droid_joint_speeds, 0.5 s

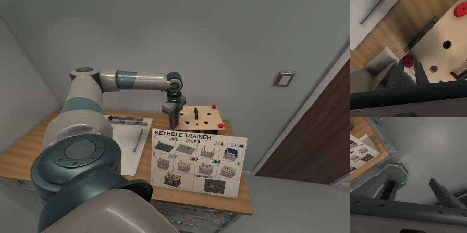R joints 130 47 -98 115 -57 97 -112, 467 -233 502, 0 0 -100, 0 -100 0, 128. L joints 73 78 -80 117 -96 86 138, 474 465 187, 0 0 -100, 99 15 0, 27. Torso joints 838. Base. Head 47 41. Camera 112 63 721, 51 56 -66, 74 -68 0

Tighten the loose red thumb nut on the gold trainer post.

[0.00, 0.00, 0.00, 0.00, 0.00, 0.00, 0.00, 0.00, 0.03, 0.00, -0.03, 0.00, 0.00, 0.00, -1.55, 1.00, 0.000, 0.000, 0.000, 0.000, 0.00, 0.00]
